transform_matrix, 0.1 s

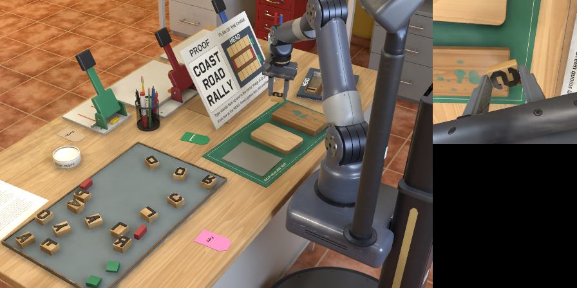R 443 -297 108, 1 1 -100, 97 23 1, 41. Base. Camera -411 1375 1189, 45 -68 -57, -83 -55 0
matrix: -0.233 0.972 0.006 0.443 0.972 0.233 0.007 -0.297 0.005 0.007 -1.000 0.108; gripper: 0.041
base: 0.000 0.000 0.000

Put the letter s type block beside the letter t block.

matrix: -0.233 0.972 0.003 0.438 0.972 0.233 -0.005 -0.356 -0.005 0.002 -1.000 0.103; gripper: 0.035
